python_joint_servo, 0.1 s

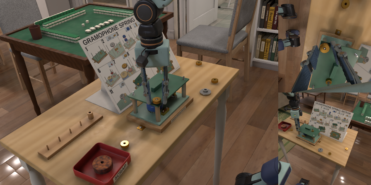R joints -3 18 -4 113 0 49 -105, 459 -1 123, 0 -1 -100, 97 25 -1, 37. Torso joints 282. Camera 189 698 611, 36 -77 -53, -92 -37 -10
arm.servo_j([-0.060, 0.318, -0.063, 1.975, 0.009, 0.853, -1.830])
arm.gripper.move(0.037)
torso.move(0.282)

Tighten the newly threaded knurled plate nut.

arm.servo_j([-0.008, 0.315, -0.008, 1.977, -0.005, 0.851, -2.319])
